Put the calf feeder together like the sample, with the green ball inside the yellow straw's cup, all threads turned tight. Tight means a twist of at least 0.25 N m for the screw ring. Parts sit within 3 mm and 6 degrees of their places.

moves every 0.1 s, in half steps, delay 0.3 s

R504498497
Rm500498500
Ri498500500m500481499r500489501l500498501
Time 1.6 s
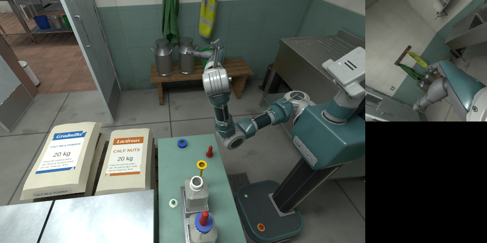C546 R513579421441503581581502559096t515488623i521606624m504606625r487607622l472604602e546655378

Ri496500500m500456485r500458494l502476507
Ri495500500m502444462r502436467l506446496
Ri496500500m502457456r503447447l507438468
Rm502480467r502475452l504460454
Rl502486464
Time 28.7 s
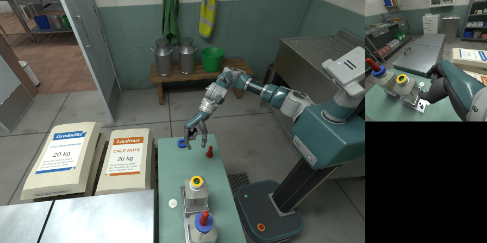C546 R507651366514577437403500477025t515519624i515574626m507543574r490540566l478539560e564641473

R512574587498460498500
R517580580497460496500
R518582574495460497500
R523588567495460497500
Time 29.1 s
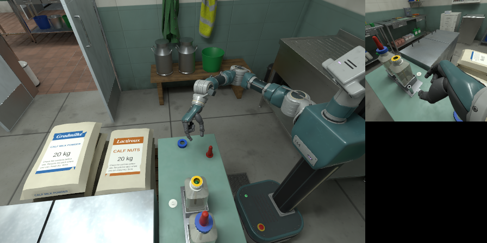C546 R509664386531577444413500451025t515519624i515574626m507543574r490540566l478539560e575645481

R526592560495462495500
R531586545495464495500
R531578527497468496500e495520493
R532562506500476498500
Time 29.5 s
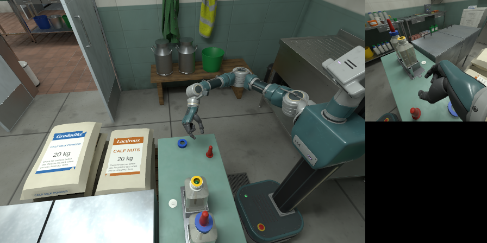C546 R513681401547574452429500430025t515519624i515574626m507543574r490540566l478539560e578651483

R527544493500486500500
R521526490
hold
hold
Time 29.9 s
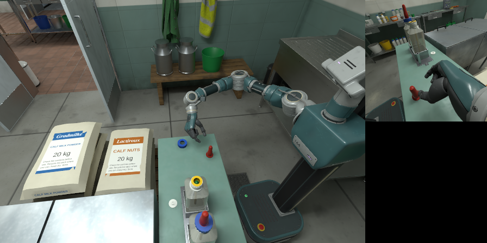C546 R519696406558571460443500418025t515519624i515574626m507543574r490540566l478539560e577654482

hold
hold
hold
R515512491
R525526481
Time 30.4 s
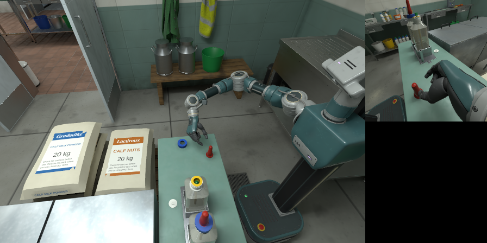C546 R521698405558572461444500417025t515519624i515574626m507543574r490540566l478539560e577655482

R534540475502500500500
R534540475
R530536478
R525528483
R516516489
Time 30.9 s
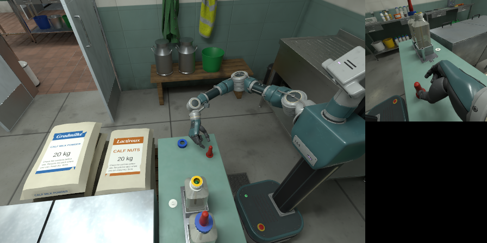C546 R525704402558572462444500417025t515519624i515574626m507543574r490540566l478539560e579656483

hold
hold
hold
Rt500506500i500494500
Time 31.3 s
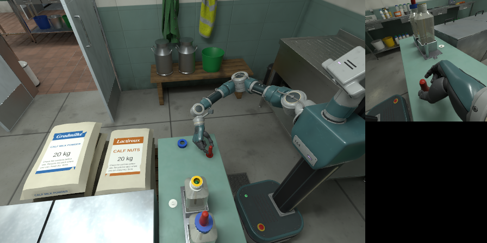C546 R529709399558572461444500417025t515519624i515574626m507543574r490540566l478539560e580657483

hold
R502498500t500506500i500493500
Rt500505500i500493500
Rt500504500i500493500
Rt500504500i501493500
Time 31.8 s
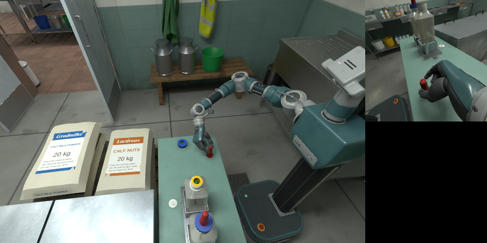C546 R529709399558572461444500417017t515524625i515569626m507543574r490540566l478539560e580657483

Rt500505500i501493500
Rt500500499
Rt500504499i500494498r500500499l501500499
Rt501506498i501493497m500500497r500500497l501500497
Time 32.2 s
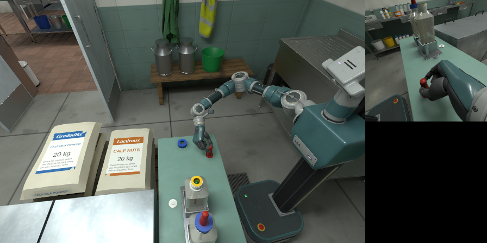C546 R529709399558572461444500417009t515528625i516562626m507544574r490540566l478539560e580657483

Rt501510498
Rm500500497r500500497
Rt501508499i501494499m500500497r500500497l500500498
Rm500500497l500500498
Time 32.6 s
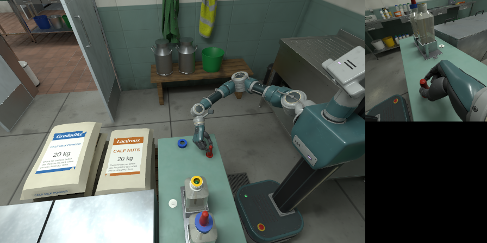C546 R529709399558572461444500417009t515528624i516559625m507544572r490540564l479539557e580657483

hold
R502496498i501492498m500500497r500501498l500501498
R502478498
R502458498500502500500
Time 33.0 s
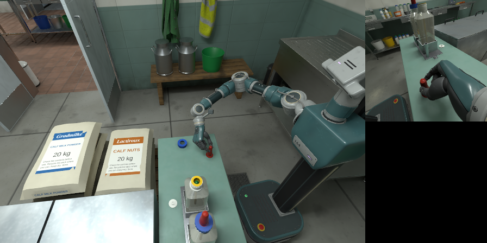C546 R529709399558572461444500417007t515530625i516560626m507544569r490540561l479539555e580657483

R500432492500510500500
R495412483500518500500
R490398467500524502500
R486398456500528500500
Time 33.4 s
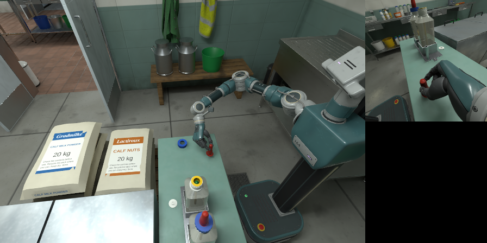C546 R529703399558572461444500417007t515530625i516559626m507544567r490541560l478540554e580656484

R484400446500528500500e492472500
R481402441500528500500e482476493
R480404437500528500500
R479408433498528500500
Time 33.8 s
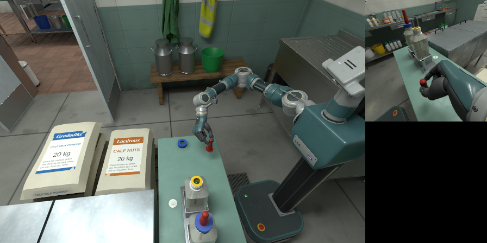C546 R526681391549572451429500430007t515530625i516559626m507544567r490541560l478540554e581649485

R478412429498528500500
R480414424500528500500
R479418421500528500500
R480422416500530500500
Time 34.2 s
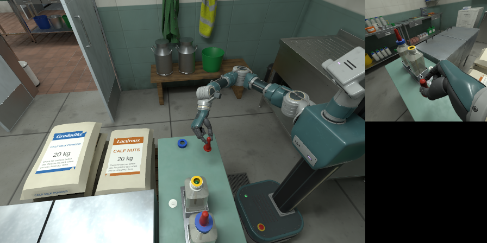C546 R520663377538572442417500445007t515530625i516559626m507544567r490541560l478540554e574646481

R479428412500530500500
R479432408500530500500e441456438
R478440404498532500500
R480448402498532500500
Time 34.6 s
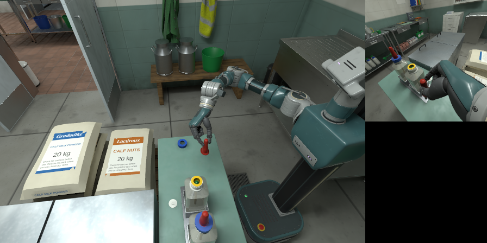C546 R515647361526572436407500462007t515530625i516559626m507544567r490541560l478540554e562640471

R480466402500532500500
R482484406500532500500
R488512427498530500500
R495532452498524502500e482496457
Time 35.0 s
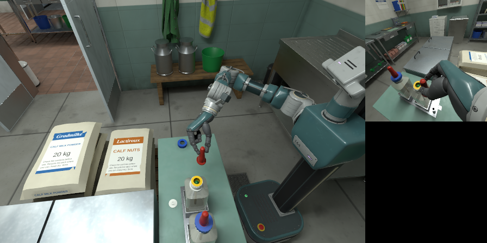C546 R510638344514572432402500480007t515530625i516559626m507544567r490541560l478540554e553633459

R500542478500514500500
R502534489500506500500
R502522498t502506498i500494498r500501499
hold
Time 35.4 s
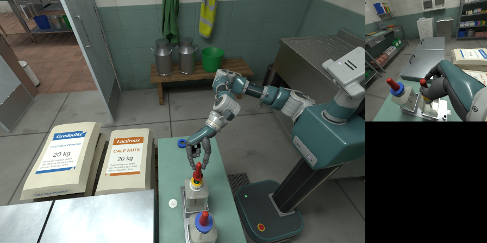C546 R507642330500572431400499499007t515530625i516559626m507544567r490541560l478540554e545629444

hold
hold
hold
R500506498
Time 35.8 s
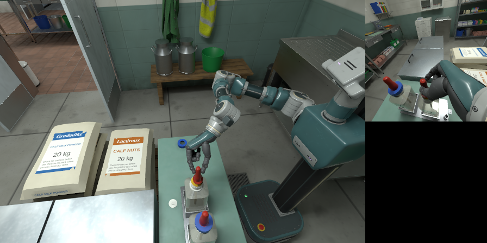C546 R507645330500572431400500500007t516530624i516559626m507544567r490542559l478540554e545631444

R498514498
R498520500
R500518500
R502510500
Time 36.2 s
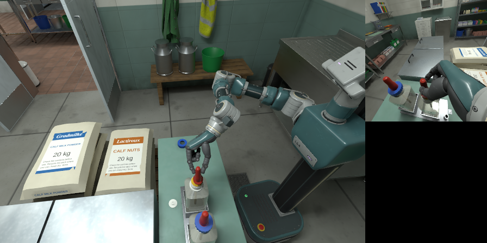C546 R506646330500572431400500500007t516530624i516559626m507544567r490542559l478540553e545631444

hold
hold
hold
R502500498
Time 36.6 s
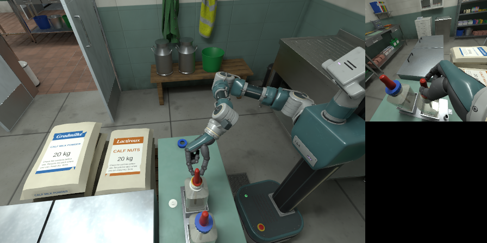C546 R506648330500572431400500500007t516530624i516559626m507544567r490542559l478540553e545633444

hold
Rt500503499i500497499
Rt499500500i500501500
Rt500499500
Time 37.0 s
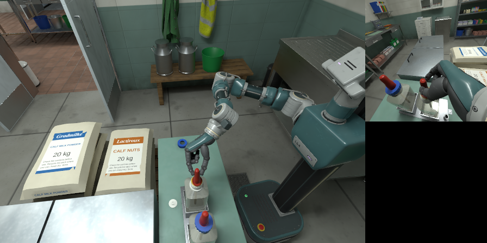C546 R506648330500572431400500500007t516530624i516559626m507544567r490542559l478540553e545633444

Rt500498500i500502500
Rt500498500i499502500
Rt500497500i499503500
Rt500492500i500511500m500500502r500500502l500500502
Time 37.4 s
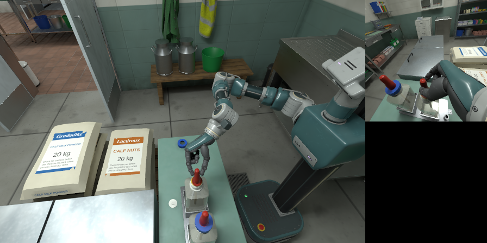C546 R506648330500572431400500500009t516528624i516560626m507544567r490542559l478540553e545633444

R504498499t500490500i500512500r500499505l500499504
Rt499493500
Rt499498500m500500502r500499505l501499504
R502498498t499502500m499500506r500500502
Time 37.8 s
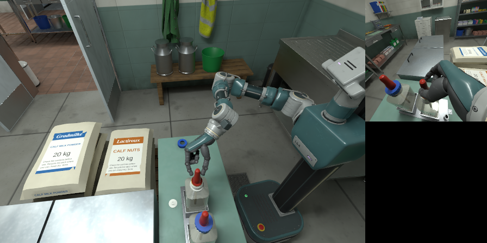C546 R506648330500572431400500500021t516521624i515569626m507544568r490541561l478540555e545633444

Rr500500502
Rl500500501
hold
hold
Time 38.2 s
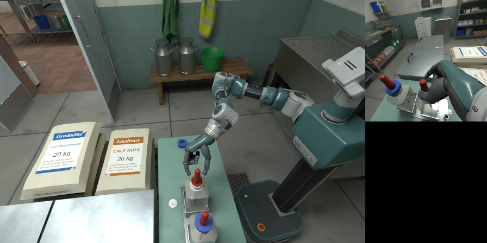C546 R506648330500572431400500500024t515520624i515574626m506544573r490541565l479539559e545633444

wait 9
R504486511t500495500i500505499
R503470528502502500500t500489500i500510499
R503456546504504499500
R501456557506506501500
R497476570514512499500e524476540
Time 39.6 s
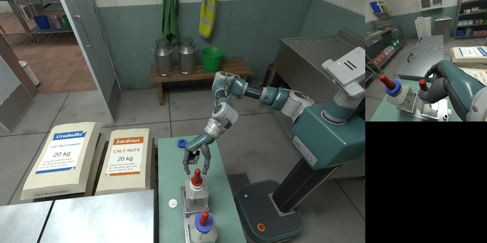C546 R506646333500572431400500500030t515516624i515578625m506544574r490541566l479539560e546632446

R491498581522516496500e526476542
R488524590526518495500
R485542594526520495500
R487556594526520495500
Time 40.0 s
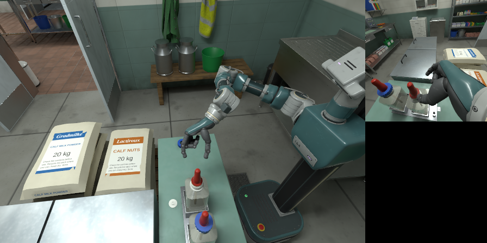C546 R505641345496577436400500506039t515509624i515584625m506544574r490541566l479539560e549628451

R487558592521518494500
R488560590519514494500
R490564589517514495500e536520550
R492566589514514497500e540518549
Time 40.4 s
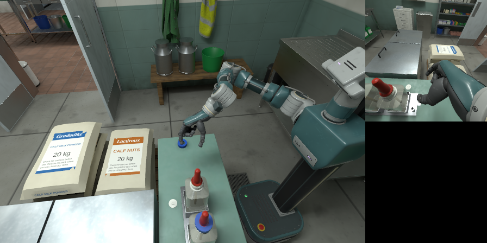C546 R501651367491587452402502521040t515509624i515584625m506544574r490541566l479539560e556629462

R490564589512512498500
R493566591510512498500
R493566591508512499500
R494568589506510499500
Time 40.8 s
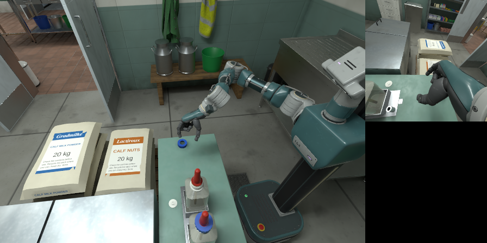C546 R499663383490591461404502529040t515509624i515584625m506544574r490541566l479539560e561632469

R496568588504508499500
R496570586502508502500
R496572586500508502500
R497576580500510502500
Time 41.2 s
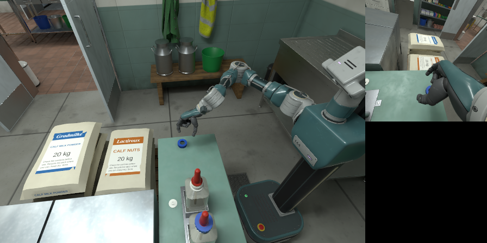C546 R497678404488593466407502537040t515509624i515584625m506544574r490541566l479539560e574639481

R495578572500510502500
R495574552500508502500
R494568532502506502500
R496552509502504502500
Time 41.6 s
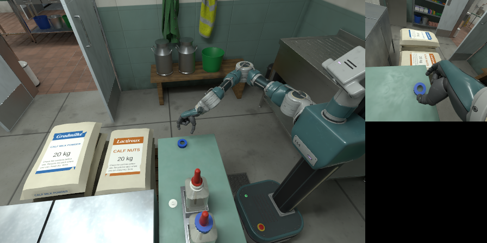C546 R496694421485593467409501542040t515509624i515584625m506544574r490541566l479539560e584643487

R495538497
R499520492
hold
hold
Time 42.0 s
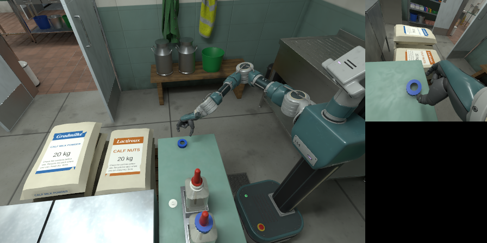C546 R495705425484594468411500545040t515509624i515584625m506544574r490541566l479539560e584645487

hold
R502498500
hold
hold
R502498500
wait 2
R502498500
hold
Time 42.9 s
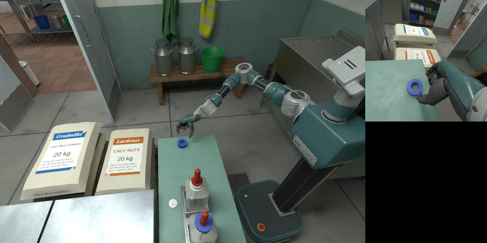C546 R494707425484594469411500545040t515509624i515584625m506544574r490541566l479539560e583645487

Ri500502501m500500501
Rt500495501i502507502m500501512
Rt500487501i504513501m499513534
Rt500482499i506518498m499543547
Rt500484497i506512498m501557538
Rt500490498i505509499m501544518
Rm501524502
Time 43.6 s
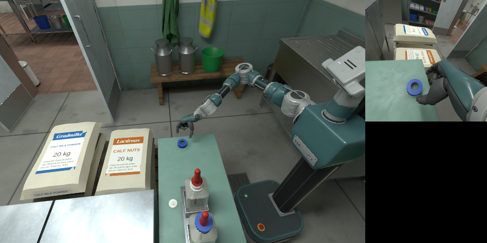C546 R494706425484594469411500545055t515501625i518594627m505548597r490541566l479539560e583645487

Ri501503500m501511500
hold
hold
hold
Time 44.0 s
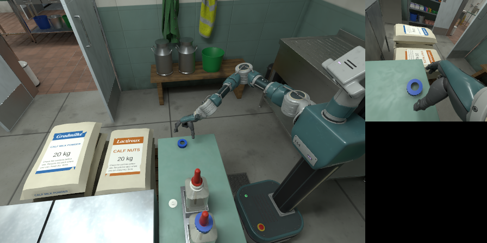C546 R494706425484594469411500545096t515488623i524605624m506600625r490541566l479539560e583645487

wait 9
R499512494t500506501i500495501m500499499
R496526489t500512501i500489501m500493499e484498493
R495536485t500515501i500485501m500489500e479504488
R493534485t500507500i500493500m500488500
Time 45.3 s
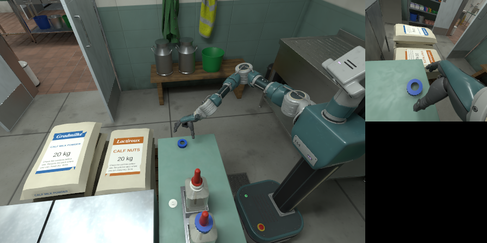C546 R494707425484593469411500545096t515489623i524605624m507606626r490541566l479539560e583645486

R495538487t500505500i500495500m500494500
R495536487m500495500
R497534486t500506500m500499500
R496528489t500501500m500497500
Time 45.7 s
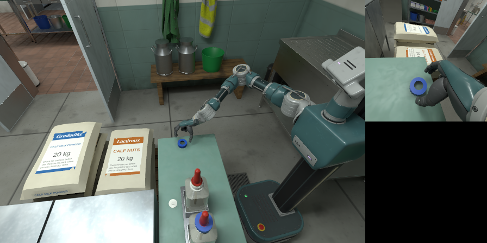C546 R493715422484594469411500545076t515501624i524592625m507593625r490541566l479539560e579647484

R499516492
hold
hold
R502498500
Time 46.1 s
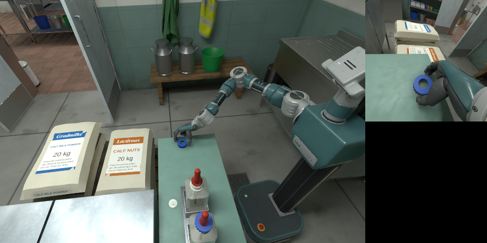C546 R492721420484594469411500545071t515505624i524590625m507591625r490541566l479539560e576649482

hold
Rt500506500i500495500m500495500
hold
Rt500506500i500495500m500495500
Rt500505500i500495500m500495500
Rt500505500i500495500m500495500
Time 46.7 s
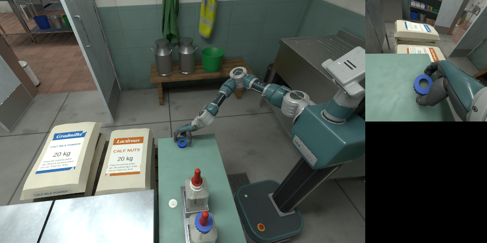C546 R492721420484594469411500545064t515508624i524587625m507587625r490541566l479539560e576649482

Ri500495500m500495500
Rt500504500i500495500m500495500
Rt500499500i500499500m500495500
Rt500504500i500499500m500499500
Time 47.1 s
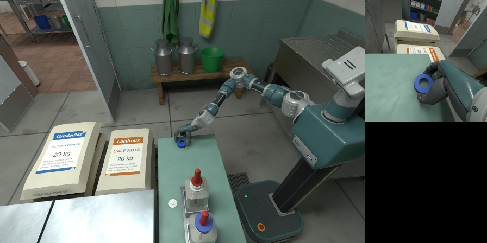C546 R492721420484594469411500545054t515513624i524581625m506581625r490541566l479539560e576649482

Rt501511499i500496500m500497499r500500498l500500498
Rt501519498i499492499m500495498r500500497l501500497
Rm500493498
Rt501518497i499490498m500491498r500500497l501501497
Ri499490499r500500497
Rl500500498
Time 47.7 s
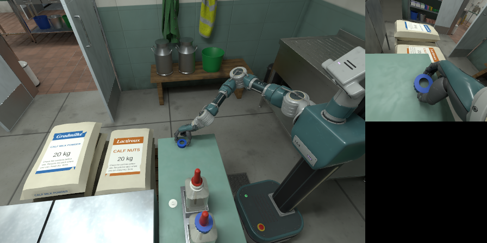C546 R492721420484594469411500545051t515514624i524580626m506580625r490541564l479539558e576649482

Rr500500497l500500498
hold
R502496498r500501497l500501498
R502480498
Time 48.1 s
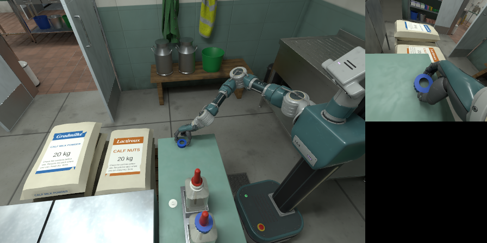C546 R492721420484594469411500545050t515515624i524580625m507579625r490540561l479540555e576649482

R502458498500498500500
R501432494500488500500r499501498l500501498
R497416486500476500500
R493402473500466500500
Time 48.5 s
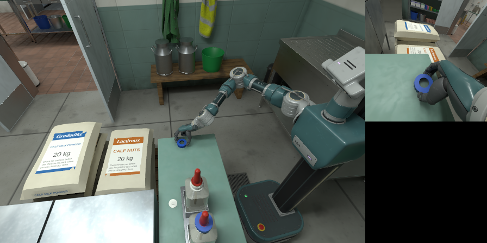C546 R491720420484594469411500545050t515515624i524580625m507579625r490541558l479540553e576649482

R491396463500460500500e496470501
R490392455500460500500
R489394451500460500500
R492398445500460500500
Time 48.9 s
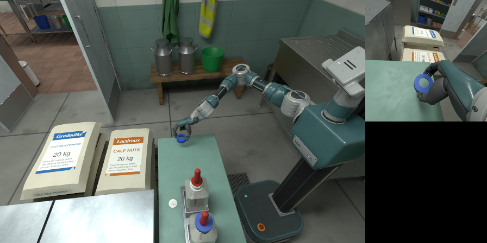C546 R491701416490594466404500529050t515515624i524580625m507579625r490542556l478541551e578643484

R493400440500458500500
R496402438500460500500
R498404435500460500500
R499406431500460500500e456470459
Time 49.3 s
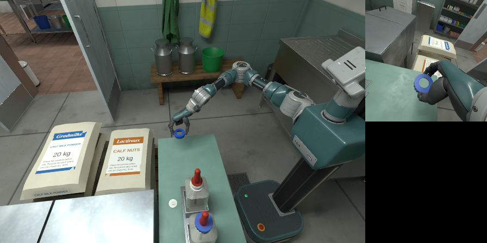C546 R488681406500593465400500501050t515515624i524580625m507579625r490542556l478541551e573638480

R501408429500460500500e452466452
R504410424500460500500e451466446
R506414422500460500500
R509418419500460500500
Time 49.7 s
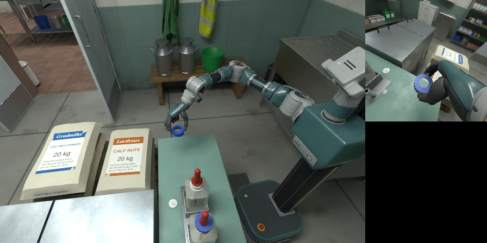C546 R488664395509593466403500477050t515515624i524580625m507579625r490542556l478541551e567634475

R512422414500460500500
R516426410500460500500
R519430407500460502500
R525438404498460502500e466464415
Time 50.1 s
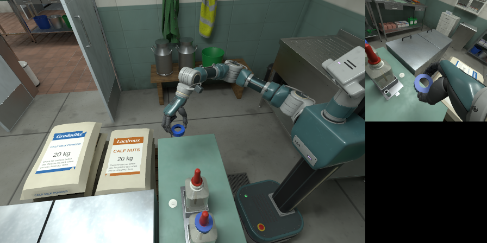C546 R489645378519593470415501448050t515515624i524580625m507579625r490542556l478541551e554626459

R530446399498460500500
R535456396500462500500
R541470393500462500500
R544490396500462500500
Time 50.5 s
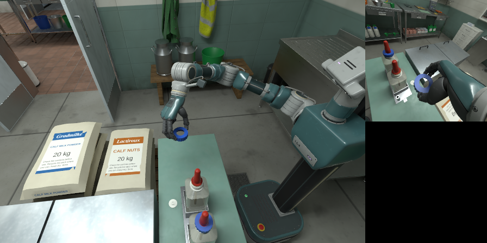C546 R492633362526594476431500428050t515515624i524580625m507579625r490542556l478541551e548621446

R545508404500462500500
R537528426500466500500
R529542448500472500500e490518455
R517544472500482500500
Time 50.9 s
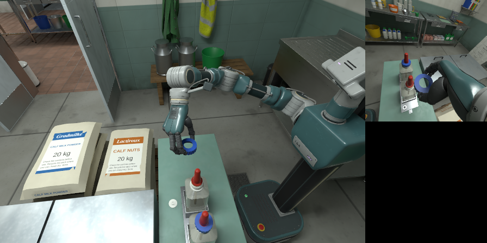C546 R500626341532593483453500412050t515515624i524580625m507579625r490542556l478541551e543617427

R510538488500490500500
R506522497
hold
hold
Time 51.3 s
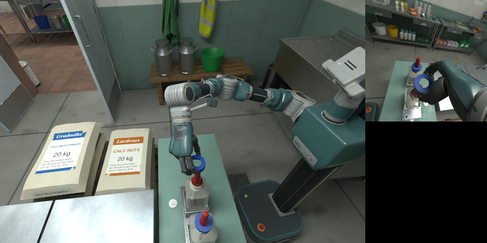C546 R505634329534593491472501404050t515515624i524580625m507579625r490542556l478541551e541621417

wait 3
R504500497
hold
R506500497
hold
hold
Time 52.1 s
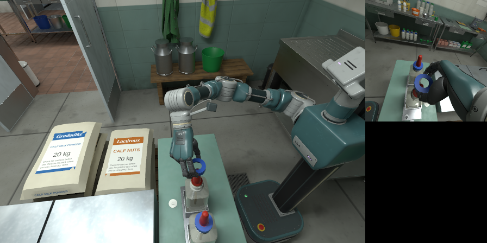C546 R506636329535593491473501404050t515515624i524580625m507579625r490542556l478541551e541622417

hold
R504510499500492500500
R504524499500486500500
R504538499500480500500
R504544497500478500500
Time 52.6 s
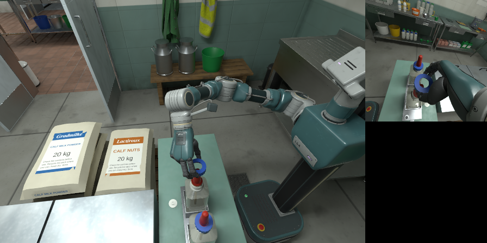C546 R506637329535593491474500403050t515515624i524580625m507579625r490542556l478541551e540623417

R502550498500474500500
R503552495500474500500
R501552496500474500500
R502550498500474502500e499520472
